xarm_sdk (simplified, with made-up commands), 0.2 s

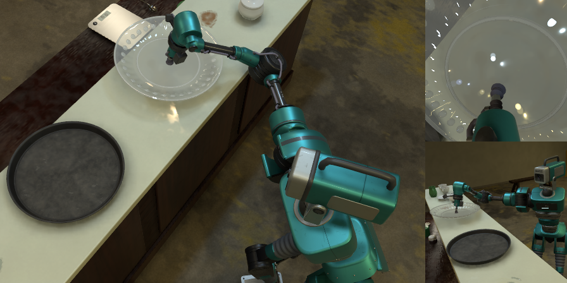R 361 -570 1090, 30 -11 -95, -88 -41 -23, 0. Camera 476 411 2251, -15 -50 -85, -98 18 6
arm.set_servo_cartesian([360.9, -569.7, 1089.6, -166.4, -13.0, -67.9])
arm.set_gripper_position(0)

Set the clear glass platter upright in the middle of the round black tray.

arm.set_servo_cartesian([360.2, -569.1, 1113.6, -166.2, -13.3, -68.0])
